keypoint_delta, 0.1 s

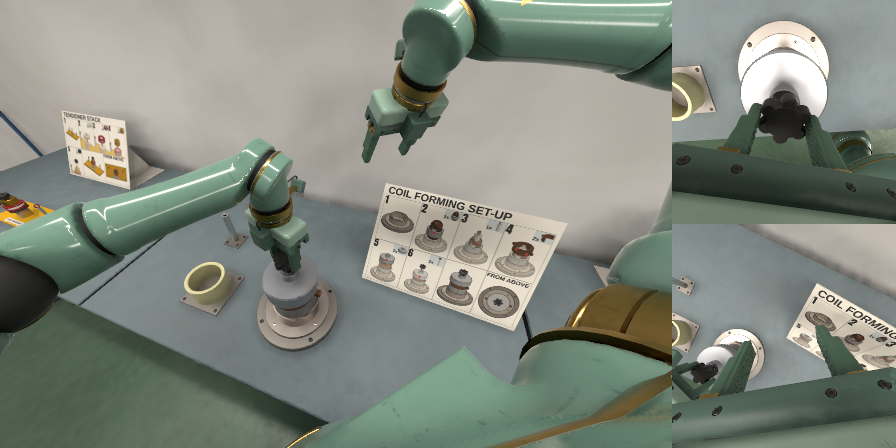R 97 201 412, -11 91 40, 94 -3 33, 70. L -107 380 289, 0 100 0, 80 0 -60, 50. Base. Camera 617, 0 69 72, 100 0 0

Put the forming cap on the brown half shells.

R500500500 L500506501496500500504501495 B500500500
